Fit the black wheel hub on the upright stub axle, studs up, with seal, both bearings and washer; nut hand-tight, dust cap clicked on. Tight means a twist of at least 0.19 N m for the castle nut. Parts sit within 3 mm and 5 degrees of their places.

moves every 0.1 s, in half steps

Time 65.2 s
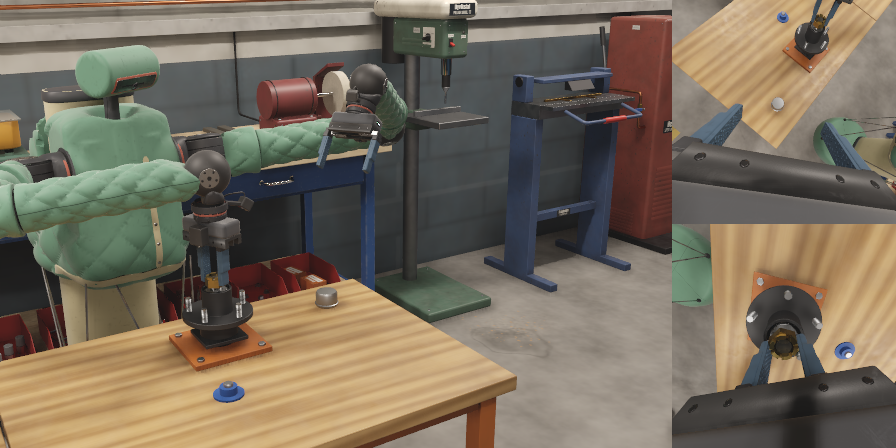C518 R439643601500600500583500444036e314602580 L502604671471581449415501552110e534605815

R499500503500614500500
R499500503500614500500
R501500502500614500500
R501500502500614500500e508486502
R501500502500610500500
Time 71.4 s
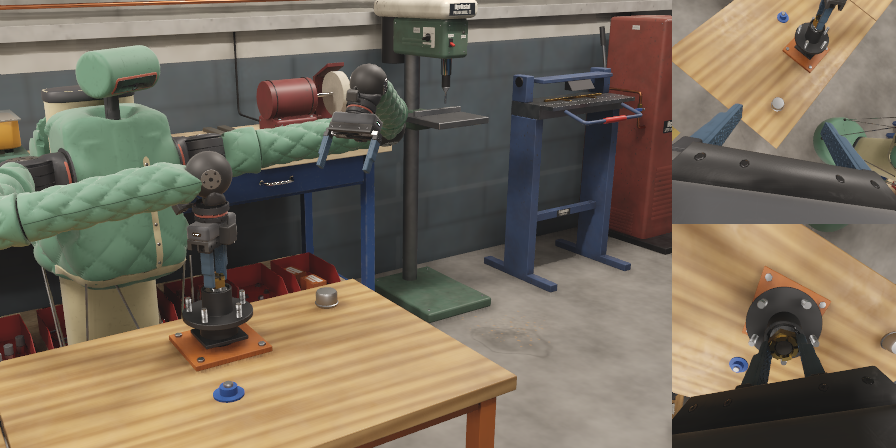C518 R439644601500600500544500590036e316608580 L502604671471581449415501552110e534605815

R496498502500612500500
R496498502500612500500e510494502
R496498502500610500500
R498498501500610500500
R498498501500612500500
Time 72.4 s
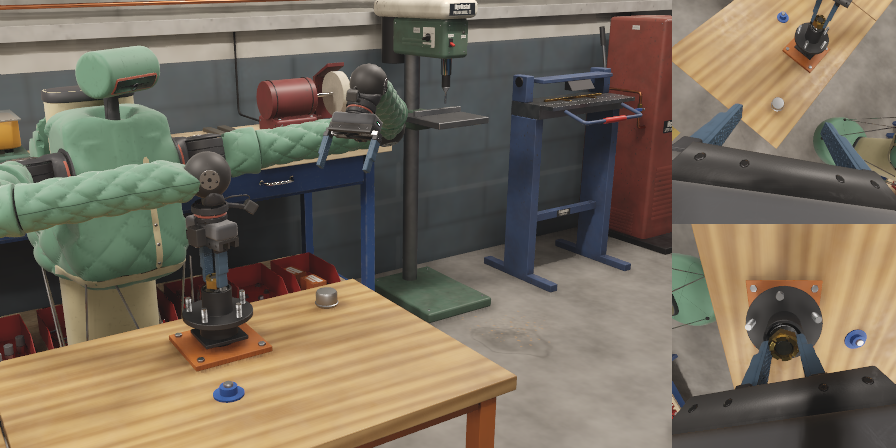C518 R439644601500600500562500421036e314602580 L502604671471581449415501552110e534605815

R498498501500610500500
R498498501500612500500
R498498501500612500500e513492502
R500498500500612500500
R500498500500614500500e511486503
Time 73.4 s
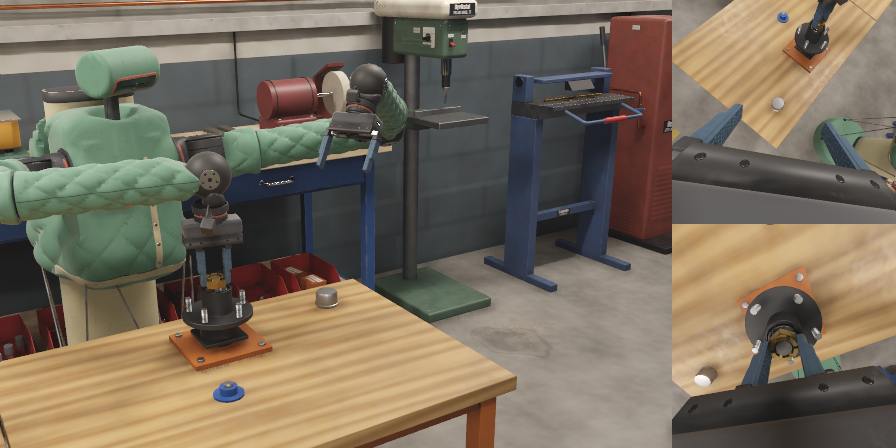C518 R439644601500600500403500478036e314594582 L502604671471581449415501552110e534605815

R497498499500612500500
R497498499500610500500e509486504
R497498499500610500500
R497498499500606500515
R497498499500568500500
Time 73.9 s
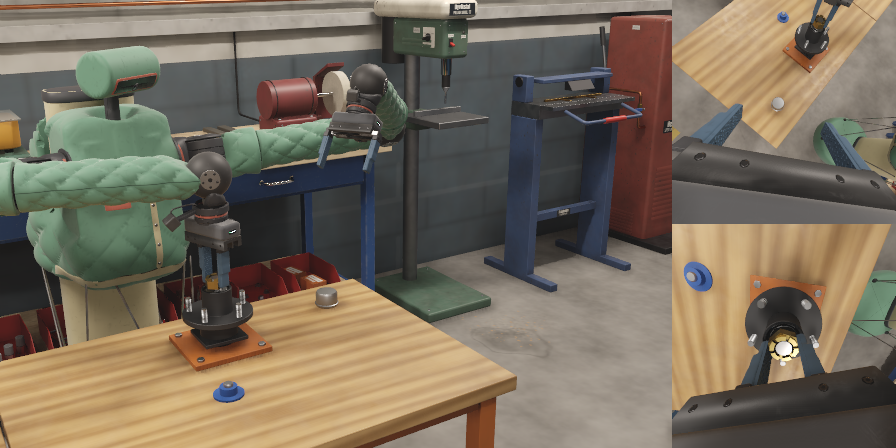C518 R439644601500600500428500569036e313589583 L502604671471581449415501552110e534605815

R497498499500526500500
hold
hold
hold
hold
R498498501500454500500
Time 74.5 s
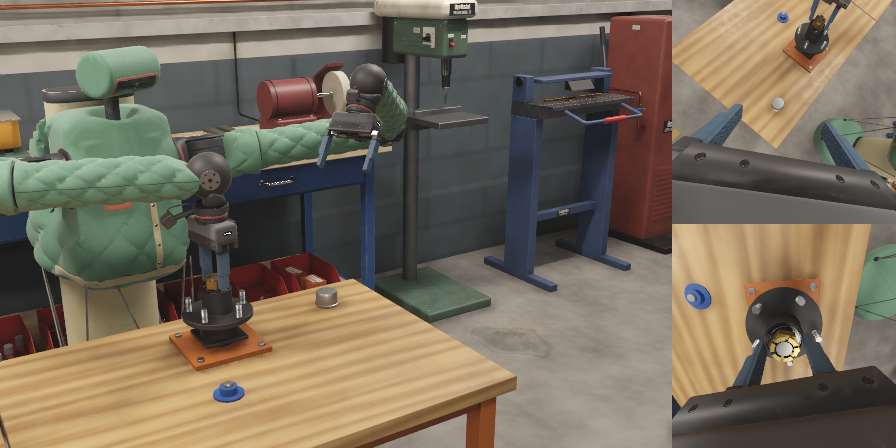C518 R439644601500600500434500575051e313589583 L502604671471581449415501552110e534605815

R498498501500410500500e512518496
R496498502502390499500
R496496502502390499500
R496498502500388500500
R497498499499390498500e510520497
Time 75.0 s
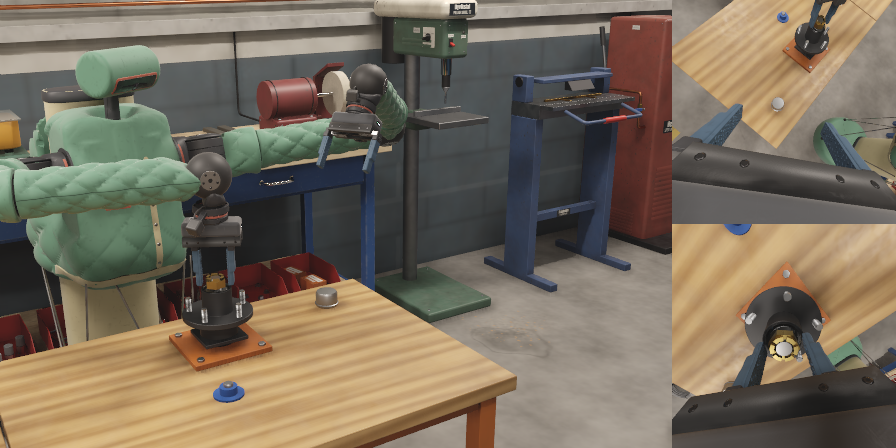C518 R439644601500600500401500486051e314593582 L502604671471581449415501552110e534605815

R498496501499388498500
R498498501500390500500
R498498501500388500500
R497498499500388500500
R496496500500388500500e512518498
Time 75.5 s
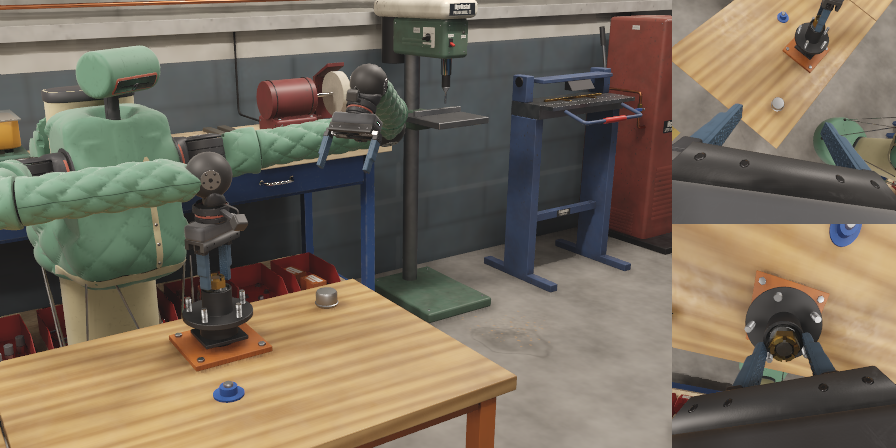C518 R439644601499600500458500409051e314598581 L502604671471581449415501552110e534605815

R496498502500388500500
R498496501499386498500
R498498501500390500500e508518498
R496498500500390500500
R496498502500388500500
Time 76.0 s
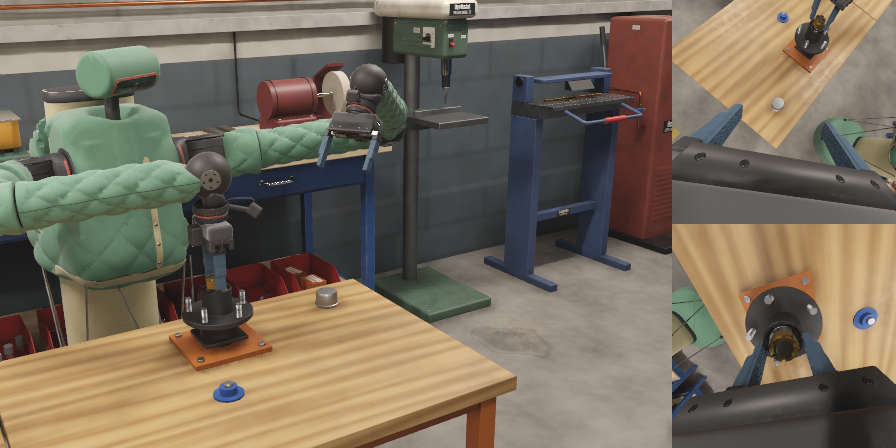C518 R439644601500600500555500416051e314601581 L502604671471581449415501552110e534605815

R498498501502388499500
R498496501500390500500e511516499
R497496499500388500500
R496496502500388500500
R496498502500388500500e511518499
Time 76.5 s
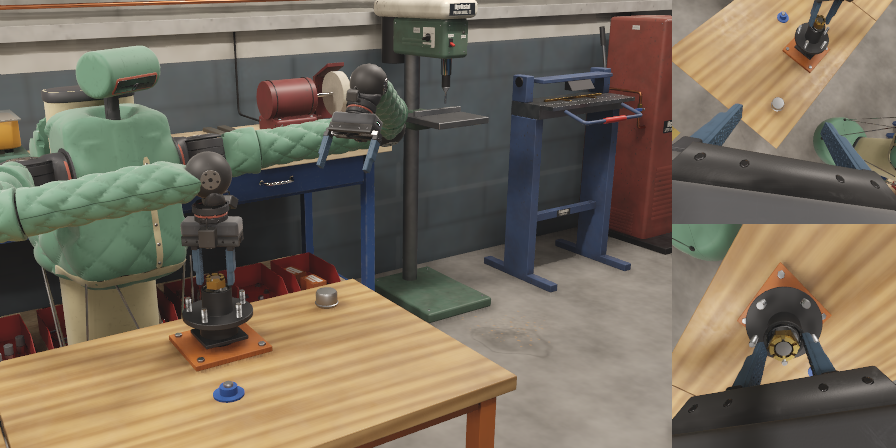C518 R439644601500600500600500502051e315605580 L502604671471581449415501552110e534605815

R498498501500390500500
R497498499500390500500
R498498501500390500500e513514500
R496498500500390500500
R496496502500396500500
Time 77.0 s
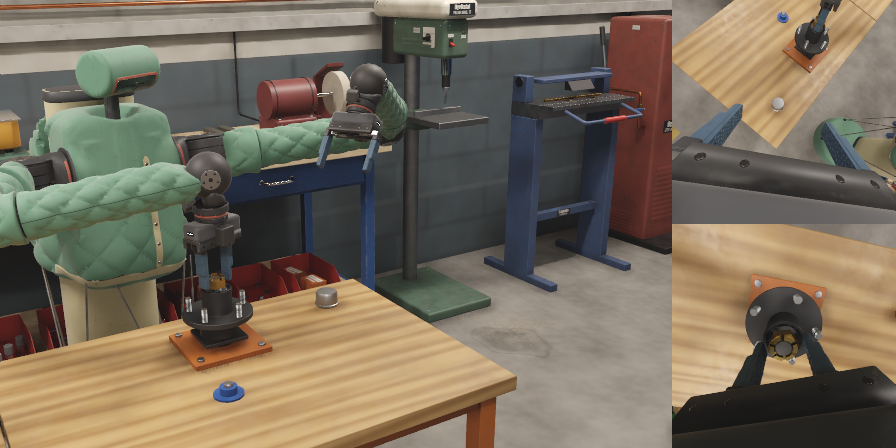C518 R439644601500600500553500585051e315607580 L502604671471581449415501552110e534605815

R497498499500436500500
R498496501500474500500
hold
R496498502500500500480
hold
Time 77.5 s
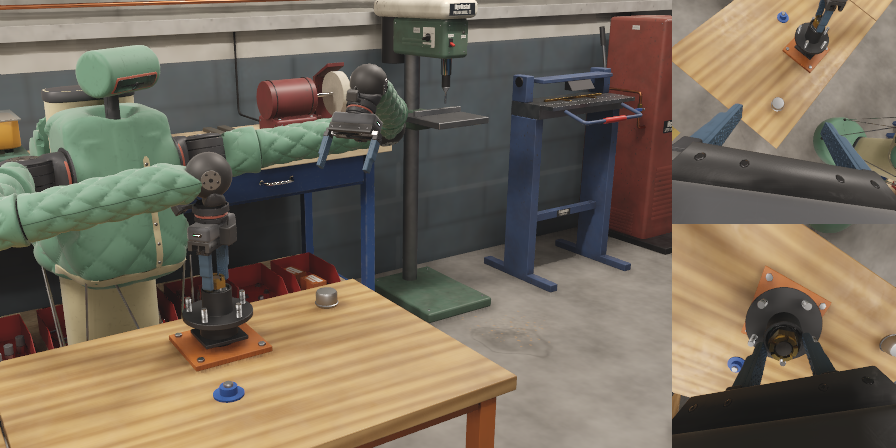C518 R439644601500600500534500594051e316609580 L502604671471581449415501552110e534605815

hold
hold
R498496501
hold
hold
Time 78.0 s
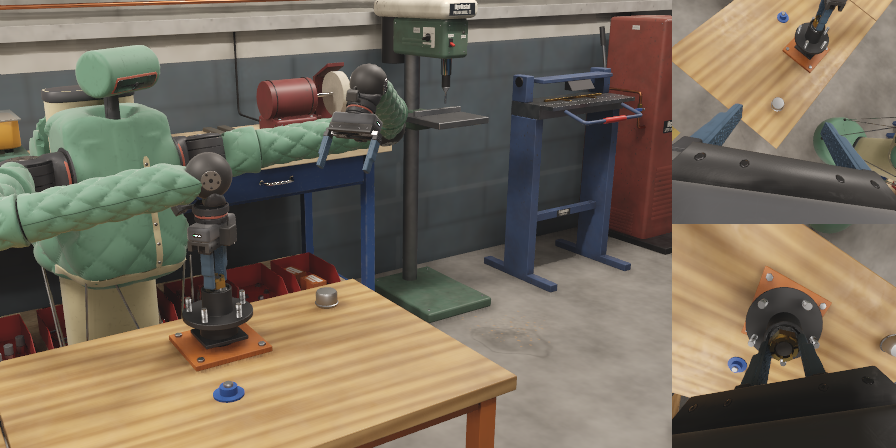C518 R439644601499600500534500594037e316609580 L502604671471581449415501552110e534605815

hold
R498496501499544498500
R498496501499590498500e505490502
R498496501500610500500
R496496502500610500500
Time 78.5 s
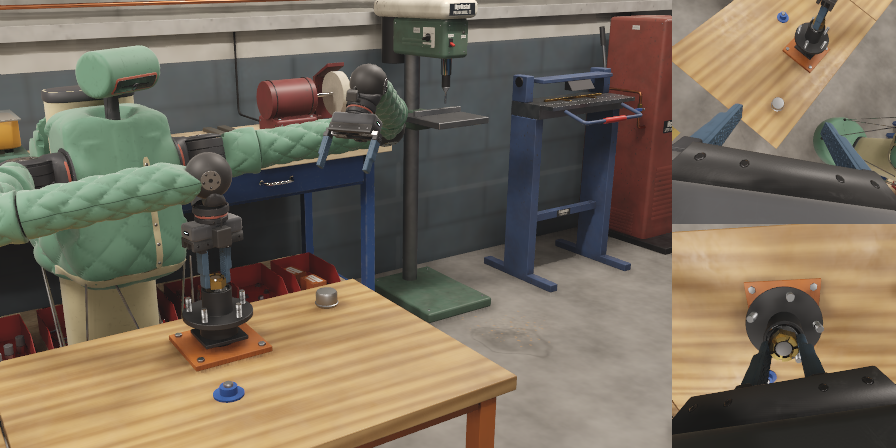C518 R439644601500600500582500558036e315606580 L502604671471581449415501552110e534605815

R496496502500612500500
R498496501500612500500
R498496501500610500500e510492502
R498496501500612500500
R498496501500614500500
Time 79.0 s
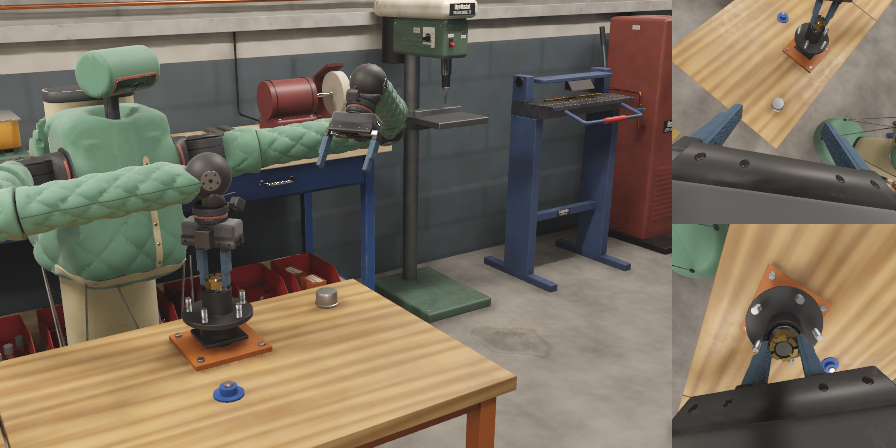C518 R439644601500600500592500461036e315604580 L502604671471581449415501552110e534605815

R498496501500612500500e505492502
R498496501500612500500
R498496501500610500500
R498496501499612498500
R498496501499610498500e508488502
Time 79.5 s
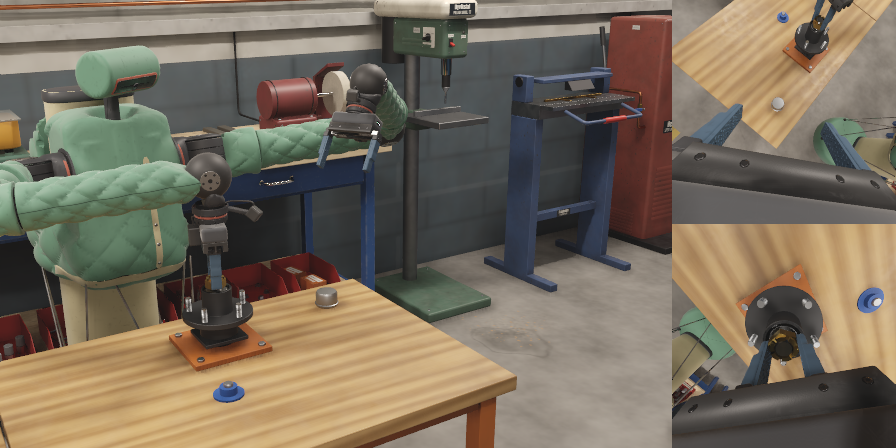C518 R439644601500600500526500403036e314601581 L502604671471581449415501552110e534605815

R498496501500610500500
R498496501500610500500
R500496500500612500500
R500496500500612500500e508486502
R500496500500614500500
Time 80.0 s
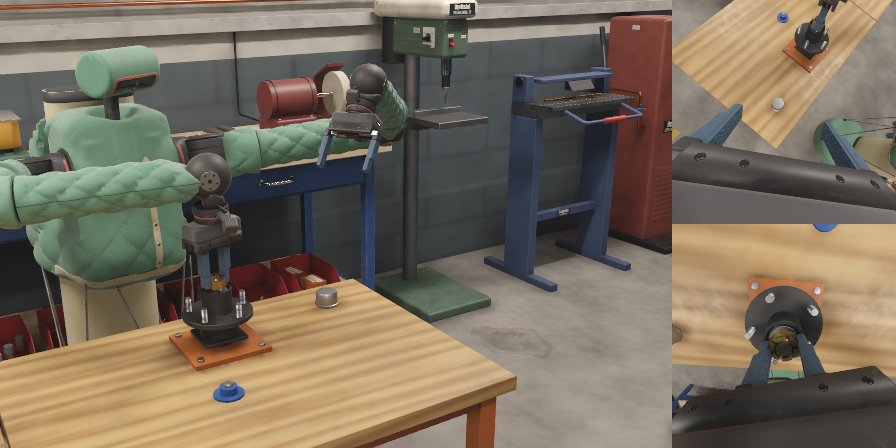C518 R439644601500600501433500426036e314597581 L502604671471581449415501552110e534605815

R500496500498612501500
R500496500498610501500
R498496501500610500500e509484504
R497496499500610500500
R497496499500610500500
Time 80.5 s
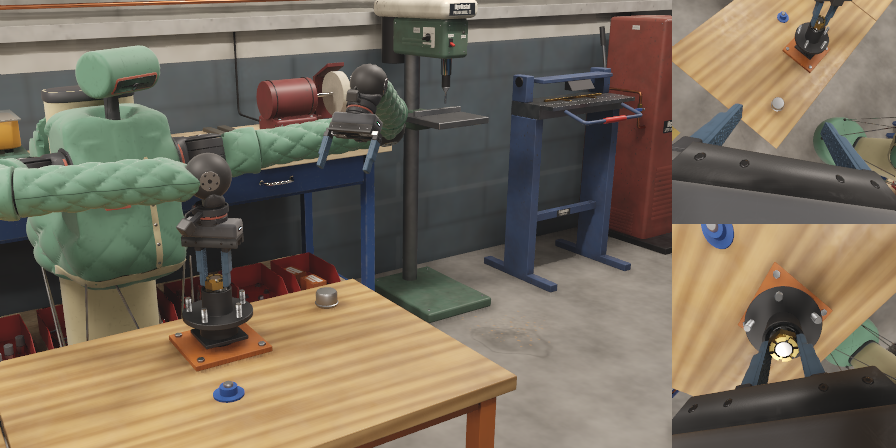C518 R439644601500600500404500527036e313592582 L502604671471581449415501552110e534605815

R497496499500610500500
R498496501500606500514
R498496501500566500500
R498496501500526500500
hold
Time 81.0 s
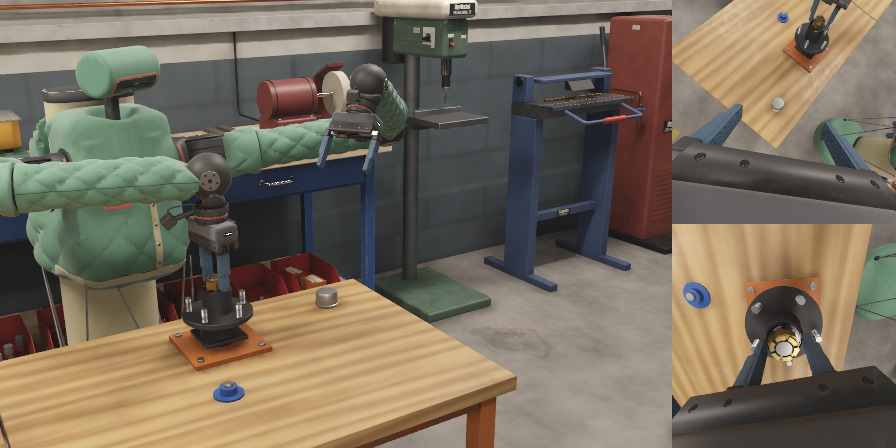C518 R439644601500600500436500577050e313589583 L502604671471581449415501552110e534605815

hold
R496498500500500500500
hold
hold
hold
R498496501500456500500e513506500
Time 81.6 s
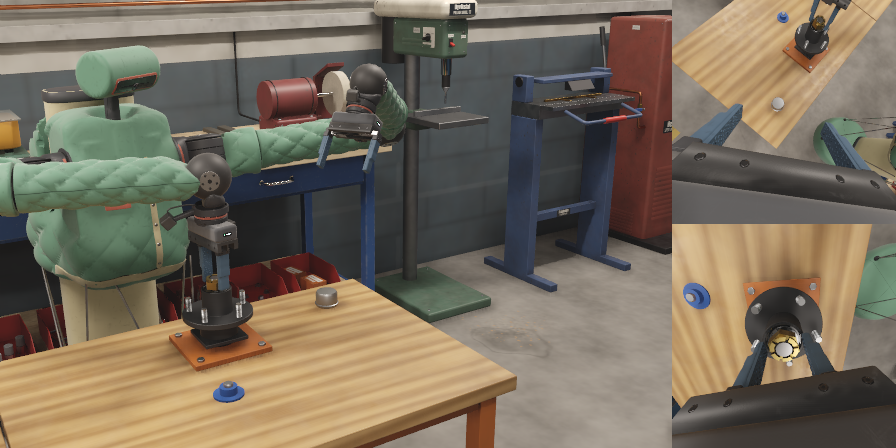C518 R439644601500600500436500577050e313589583 L502604671471581449415501552110e534605815

R498496501500410500500
R498498501500390500500
R496498500500390500500
R497498499499388498500
R497496499499388498500e510520497
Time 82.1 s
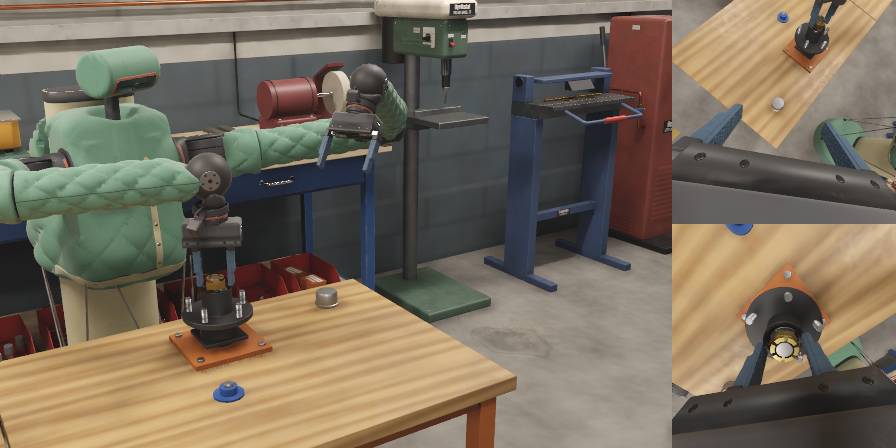C518 R439644601500600500401500487050e313594582 L502604671471581449415501552110e534605815

R496498502500390500500
R496498502500388500500
R498498501500388500500
R498496501500390500500e512518498
R498498501500388500500
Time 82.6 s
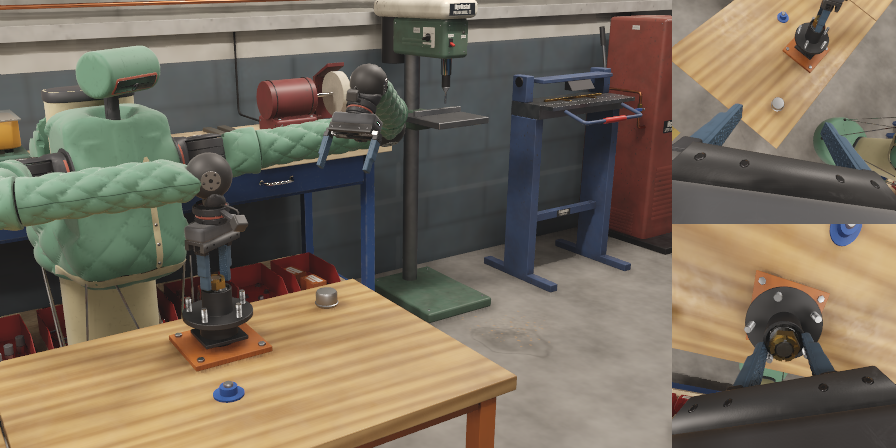C518 R439644601500600500458500409050e314598581 L502604671471581449415501552110e534605815

R498496501500388500500
R496496500500390500500e508516498
R496498500500390500500
R496498500502390499500
R498498501502386499500
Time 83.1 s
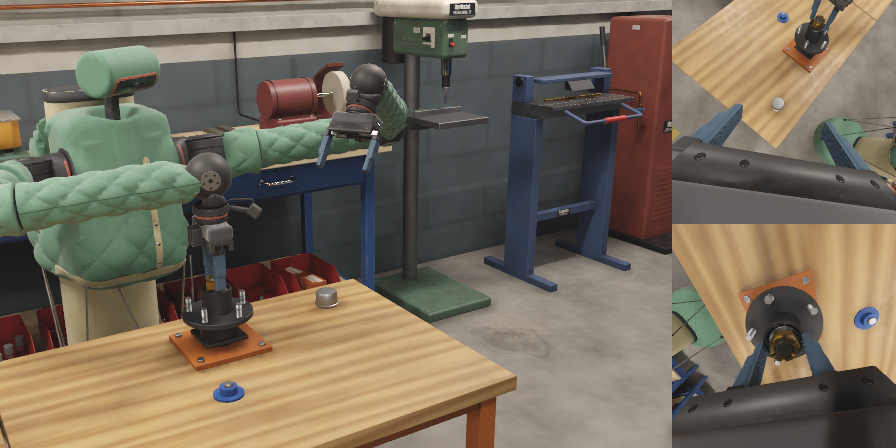C518 R439644601500600500555500416050e314601581 L502604671471581449415501552110e534605815

R498496501499388498500
R498498501499390498500e513514500
R496496502500388500500
R496496502500388500500
R498498501500390500500
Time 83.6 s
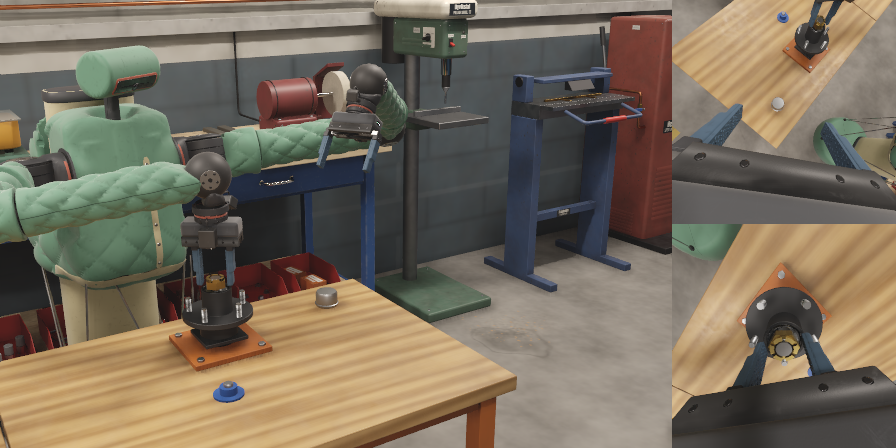C518 R439644601500600500600500502050e315605580 L502604671471581449415501552110e534605815

R497498499500390500500e513514500
R497496499500390500500
R496496502500388500500
R496498502500390500500
R498498501500396500500e512508501
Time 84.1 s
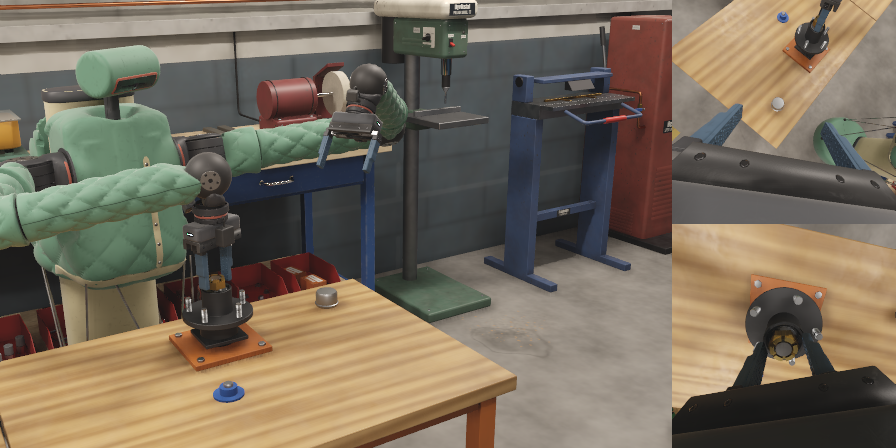C518 R439644601500600500552500585050e315608580 L502604671471581449415501552110e534605815

R497498499500434500500
hold
hold
R498496501500500500481
hold
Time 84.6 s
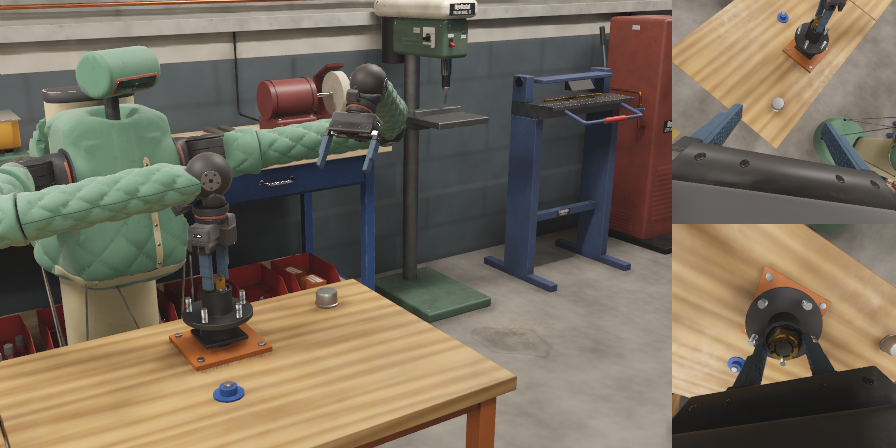C518 R439644601500600500534500594042e316608580 L502604671471581449415501552110e534605815

hold
R496498502
hold
hold
R496498502500546500500
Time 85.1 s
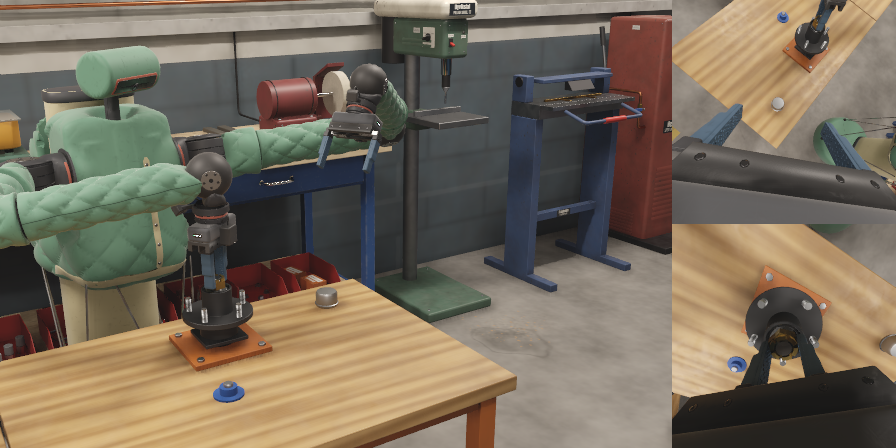C518 R439644601500600500537500593036e316608580 L502604671471581449415501552110e534605815

R496498502500590500500
R496498502500610500500
R496498502500612500500
R496498502500614500500e510492502
R496498502500614500500
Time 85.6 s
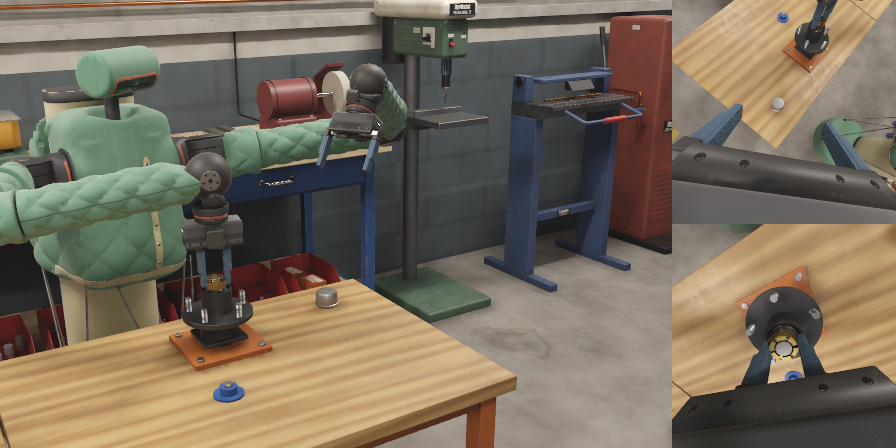C518 R439644601500600500598500520036e315606580 L502604671471581449415501552110e534605815

R498498501500610500500
R498498501500610500500
R498498501500614500500e505490502
R498498501500612500500
R498498501500612500500
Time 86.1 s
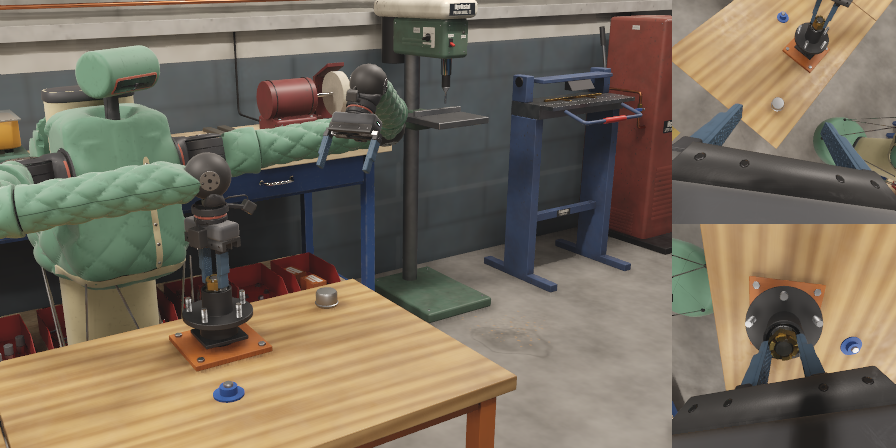C518 R439644601500600500570500428036e314603580 L502604671471581449415501552110e534605815

R498498501500610500500
R498498501500612500500e508488502
R498498501500614500500
R498498501500610500500
R500498500500610500500
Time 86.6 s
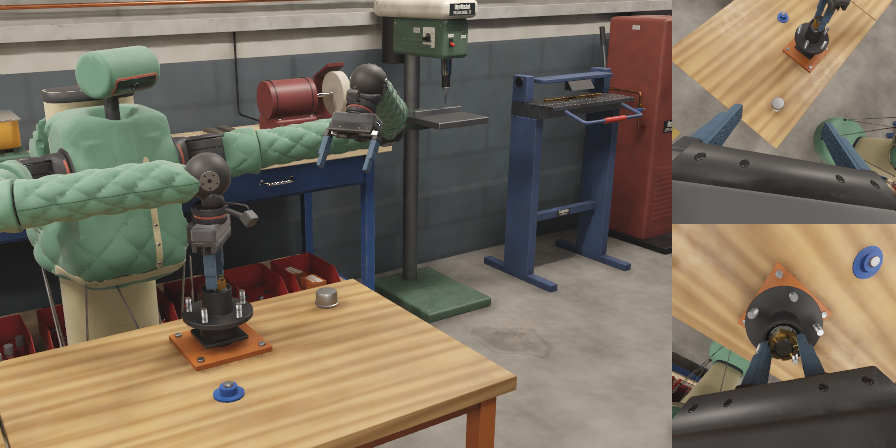C518 R439644601500600500477500403036e314599581 L502604671471581449415501552110e534605815

R500498500500612500500
R500498500500614500500e511486503
R500498500500614500500
R500498500500610500500
R500498500500610500500
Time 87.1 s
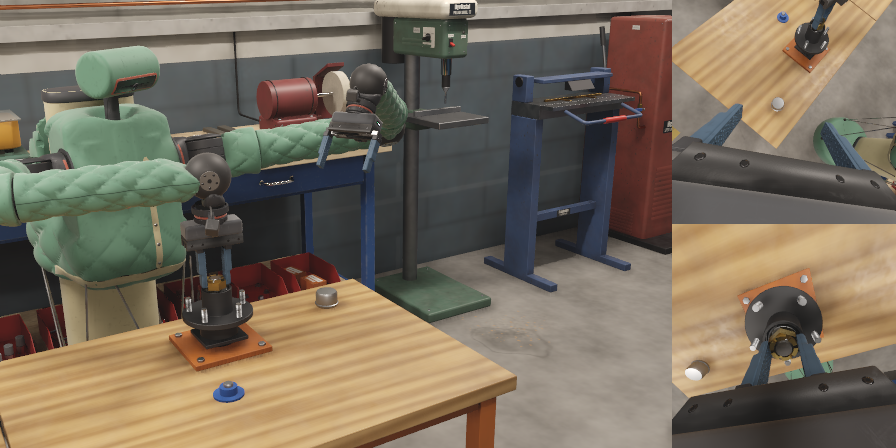C518 R439644601500600500405500468036e314596581 L502604671471581449415501552110e534605815

R499498498500610500500e511486503
R497498499500612500500
R497498499500614500500
R497498499500612500500
R497498499500606500515e512482505
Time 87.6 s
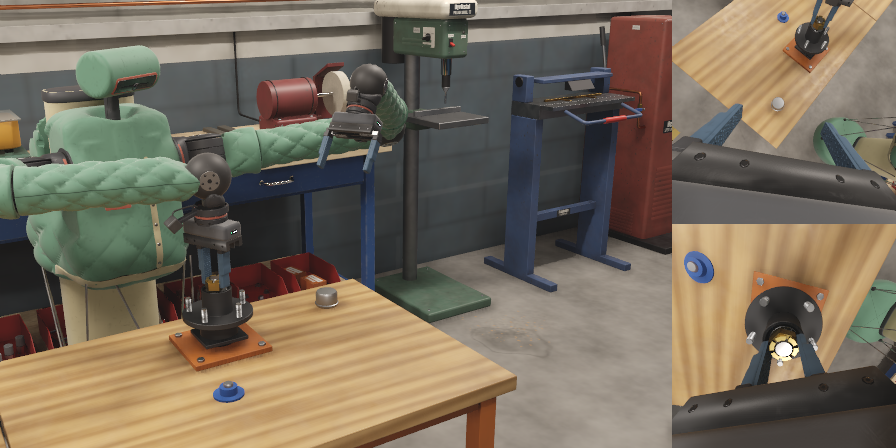C518 R439644601500600500417500555036e313591582 L502604671471581449415501552110e534605815

R497498499500566500500
hold
R498496501500504500500
hold
hold
hold
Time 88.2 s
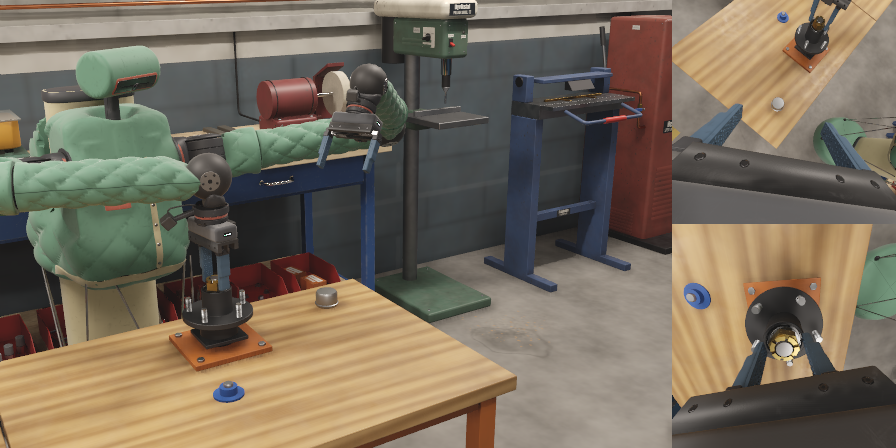C518 R439645601500600500436500577051e313589583 L502604671471581449415501552110e534605815

R496498502500454500500
R498498501500410500500
R497498499500390500500
R497498499500388500500
R496498502500388500500e512522496
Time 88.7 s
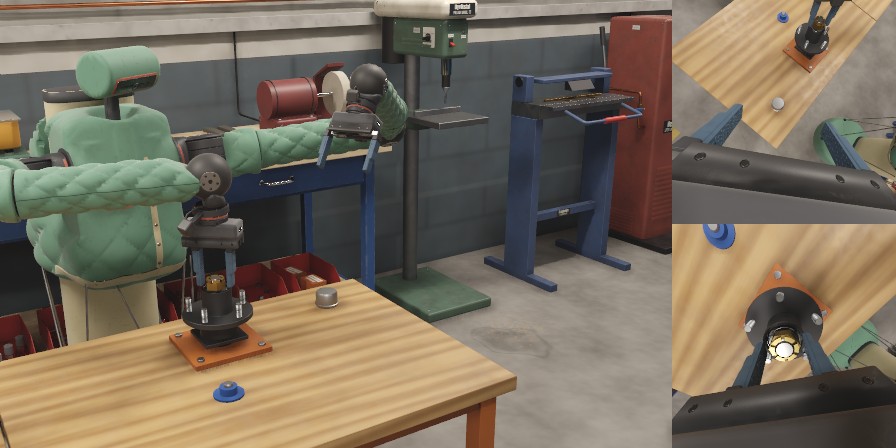C518 R439645601500600500400500507051e314593582 L502604671471581449415501552110e534605815

R496498502500388500500
R496496502500388500500
R497500499500388500500
R497498499500388500500e512520498
R498498501500390500500
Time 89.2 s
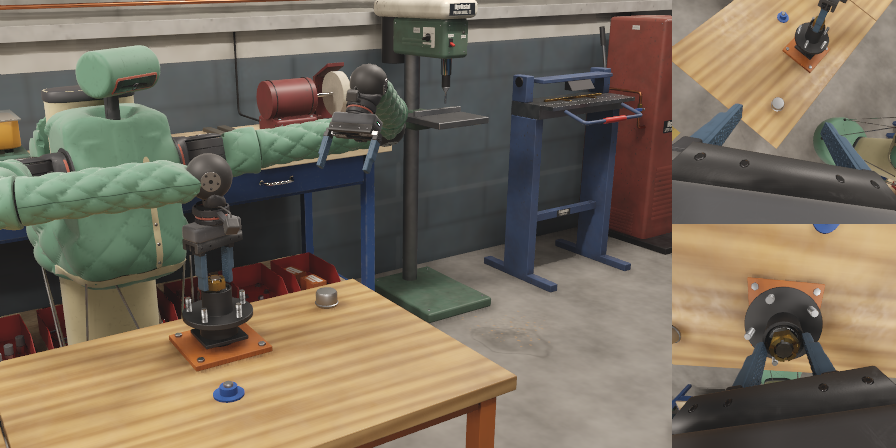C518 R439645601499600500433500426051e314597581 L502604671471581449415501552110e534605815

R496498502502388499500
R496498502502390499500e512520498
R497496499499390498500
R498496501499388498500
R496498502500390500500
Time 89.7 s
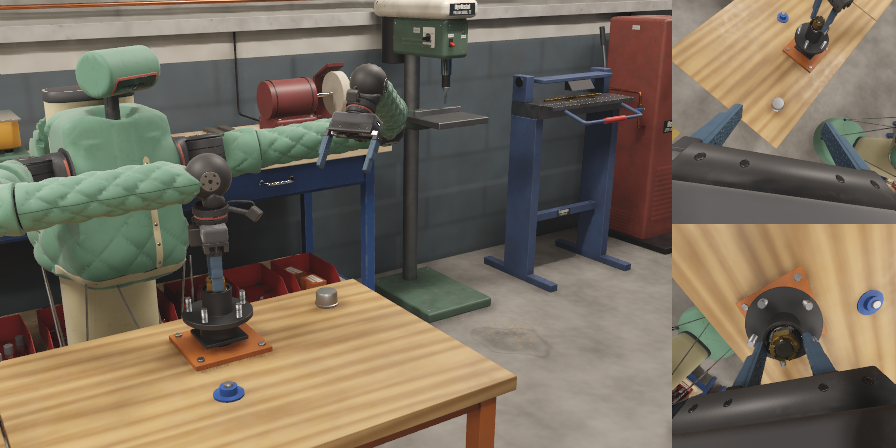C518 R439645601500600500528500404051e314601580 L502604671471581449415501552110e534605815

R498498501500390500500e511516499
R497498499500390500500
R497498499500388500500
R496498502500390500500
R496498502500388500500e513514500
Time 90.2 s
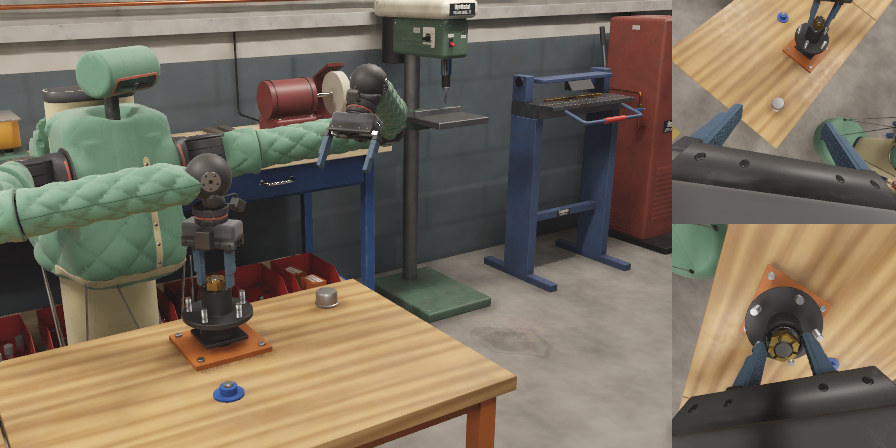C518 R439645601500600500598500481051e315605580 L502604671471581449415501552110e534605815

R498498501500386500500
R498496501500388500500
R498498501500392500500
R497496499500390500500e509512500
R496498500500388500500
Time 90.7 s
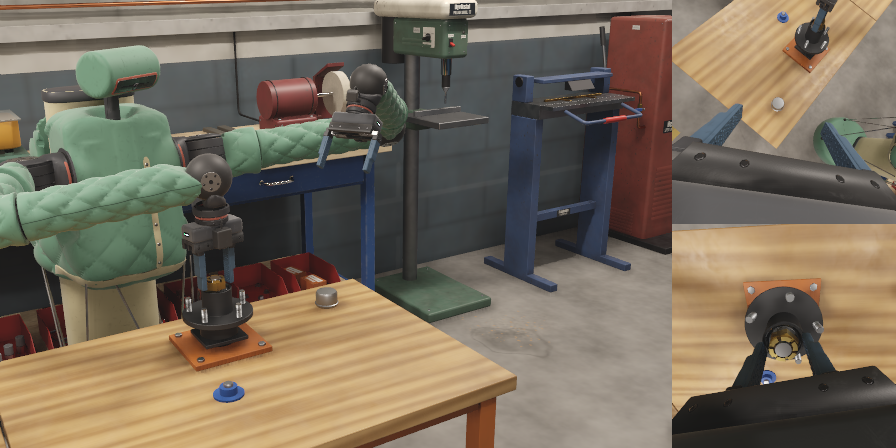C518 R439645601500600500568500573051e315607580 L502604671471581449415501552110e534605815

R496498500500394500500
R496498502500434500500
R498496501500476500500
R498496501500496500500
R498498501500500500480
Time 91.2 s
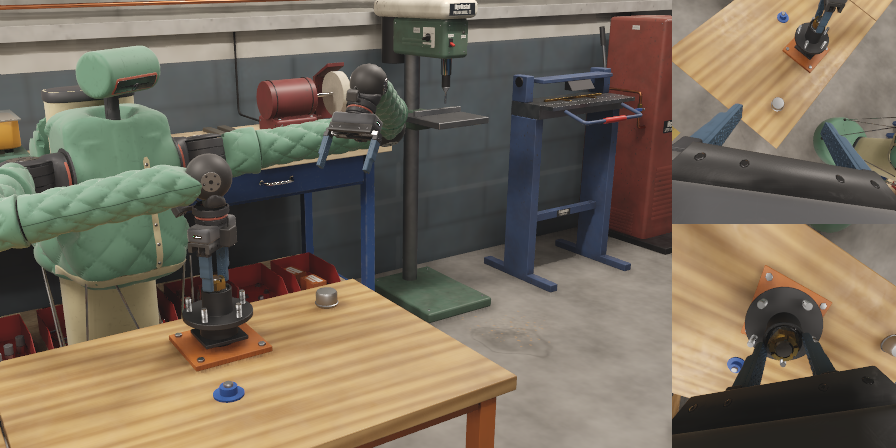C518 R439645601500600500534500594051e316609580 L502604671471581449415501552110e534605815

hold
hold
hold
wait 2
R496496502500544500490
R496496502500590500500e510494502
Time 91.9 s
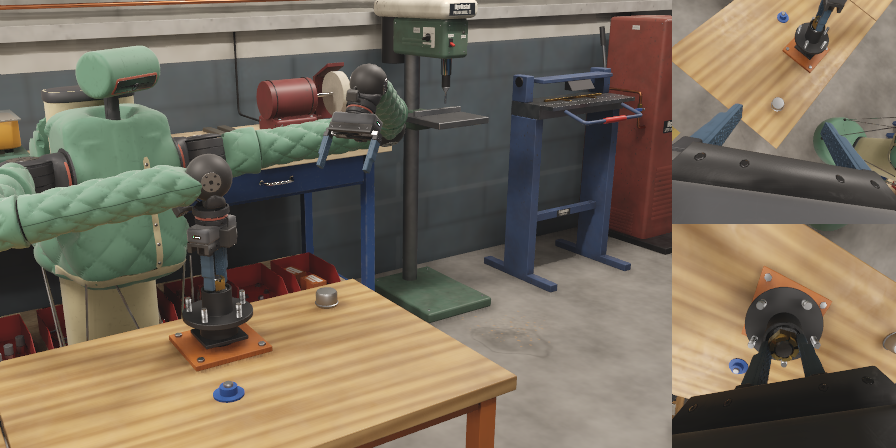C518 R439645601500600500537500593036e316609580 L502604671471581449415501552110e534605815

R498496501500610500490
R498496501500610500490
R498496501500610500490e507496501
R498496501500612500500
R498496501500612500500
